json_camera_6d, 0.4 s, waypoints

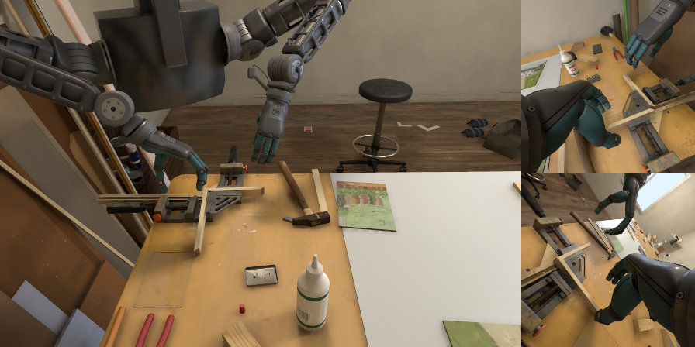R -185 28 810, 8 94 34, 98 -14 15, 65, tips 15 7 124, 21 87 125, 4 87 125, -12 87 122. L -12 -63 924, -31 69 65, 1 -68 73, 55, tips 15 -12 124, 21 -82 125, 4 -82 125, -13 -82 122. Camera 1520, -4 -82 -56
{"right": {"position": [-0.185, 0.028, 0.810], "rotation": [-0.185, -0.320, 0.929, 0.979, -0.139, 0.147], "gripper": 0.065, "thumb": [0.015, 0.007, 0.124], "index": [0.021, 0.087, 0.125], "middle": [0.004, 0.087, 0.125], "ring": [-0.012, 0.087, 0.122]}, "left": {"position": [-0.012, -0.063, 0.924], "rotation": [-0.950, -0.235, -0.203, 0.011, -0.680, 0.733], "gripper": 0.055, "thumb": [0.015, -0.012, 0.124], "index": [0.021, -0.082, 0.125], "middle": [0.004, -0.082, 0.125], "ring": [-0.013, -0.082, 0.122]}}

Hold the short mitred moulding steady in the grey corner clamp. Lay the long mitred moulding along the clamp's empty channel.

{"done": true}
